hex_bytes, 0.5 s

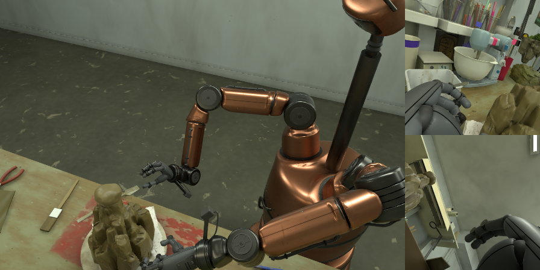R -200 883 756, -78 -5 -62, 4 -100 4, 42, tips 13 12 104, 20 66 105, 6 67 105, -8 34 56. L -121 720 409, -69 42 59, 65 0 76, 26, tips 14 -13 90, 13 -66 91, 5 -37 62, -8 -34 55. Camera 1790, -1 67 74, 100 1 0

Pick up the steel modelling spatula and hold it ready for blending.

8547BF9757FC7FE7F87AC800800800800800800800800800800800800800800800800800800ADB800800800800800800800800800800800800
